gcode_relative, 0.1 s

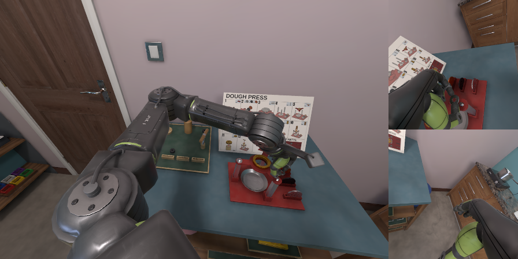R 423 -295 251, 0 0 -100, 100 0 0, 96, tips 15 -12 123, 21 106 124, 4 106 125, -13 107 122, -28 104 102. L 475 115 170, 0 -14 -99, -99 13 -2, 7, tips 18 -31 107, 18 -61 108, 7 -45 64, -10 -42 57, -22 -42 52. Base. Head 51 38. Camera 77 66 574, 50 61 -62, 77 -63 0

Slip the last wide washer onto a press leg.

T2 G91 G1 X-0.6 Y-0.9 Z-0.5 A-0.6 B0.5 C0.0 S0.0
